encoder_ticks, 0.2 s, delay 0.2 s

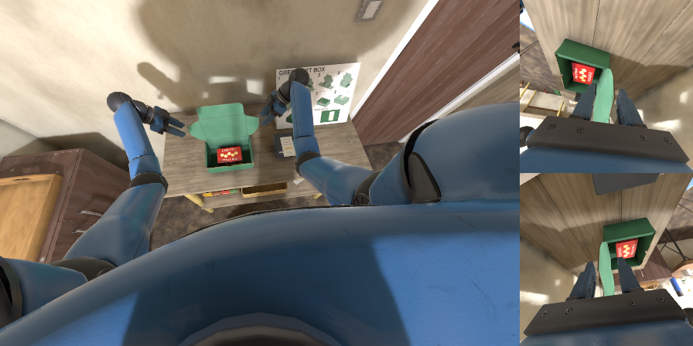R joints 10 29 84 37 -110 -78, 601 -183 1000, 7 56 -83, -99 14 1, 40. L joints 10 39 66 35 -108 -90, 642 189 1000, -1 -56 -83, 100 -1 -1, 40. Torso joints 734. Base. Head -16 67. Camera 86 -16 1635, 37 -11 -92, -28 -96 0
2165,2376,3002,2465,792,1156,40,2160,2490,2802,2451,814,1027,40,734,0,0,2048,1866,2811

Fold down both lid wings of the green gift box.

2164,2374,3004,2463,793,1157,40,2160,2490,2803,2451,813,1027,40,734,0,0,2048,1866,2811
